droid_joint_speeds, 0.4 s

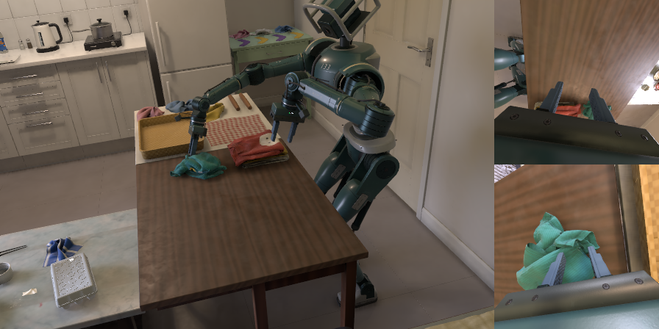R joints 81 12 -94 45 91 -55 -154, 674 -67 835, 32 28 -91, 16 -96 -24, 43. L joints 106 81 -87 138 95 -90 -28, 342 282 1013, 27 -6 -96, 96 11 27, 50. Torso joints 354. Base. Camera 579 1619 1656, -7 -88 -48, -99 13 -9

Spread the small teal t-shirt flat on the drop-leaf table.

[-0.04, -0.10, -0.05, -0.13, -0.07, -0.02, 0.02, 0.55, 0.00, 0.00, 0.00, 0.00, 0.00, 0.00, 0.00, 0.54, 0.000, 0.000, 0.000, 0.000]
